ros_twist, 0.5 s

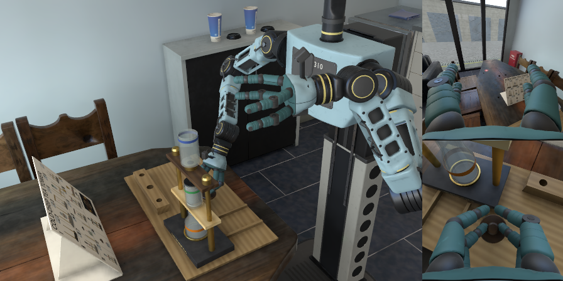R 414 -184 91, 59 25 -77, 39 -92 0, 6, tips 19 -12 129, 19 11 129, -19 17 130, -19 -16 130. L 517 270 645, 93 -37 -7, -37 -93 2, 112, tips 19 66 131, 19 -66 131, -19 -66 131, -19 66 131. Base. Camera 900 886 992, -38 -77 -51, -88 47 -6

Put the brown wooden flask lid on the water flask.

right_twist: {linear: {x: 0.122, y: -0.081, z: 0.176}, angular: {x: 0.00, y: 0.00, z: -0.02}}
right_gripper: {position: 0.006}
right_thumb: {thumb_x: 0.000, thumb_y: -0.016, thumb_z: 0.006}
right_index: {index_x: 0.000, index_y: 0.025, index_z: 0.010}
right_middle: {middle_x: 0.000, middle_y: 0.023, middle_z: 0.010}
right_ring: {ring_x: 0.000, ring_y: -0.023, ring_z: 0.010}
left_twist: {linear: {x: 0.000, y: 0.000, z: 0.000}, angular: {x: 0.00, y: 0.00, z: 0.00}}
left_gripper: {position: 0.112}
left_thumb: {thumb_x: 0.000, thumb_y: 0.000, thumb_z: 0.000}
left_index: {index_x: 0.000, index_y: 0.000, index_z: 0.000}
left_middle: {middle_x: 0.000, middle_y: 0.000, middle_z: 0.000}
left_ring: {ring_x: 0.000, ring_y: 0.000, ring_z: 0.000}
cmd_vel: {linear: {x: 0.000, y: 0.000}, angular: {z: 0.000}}
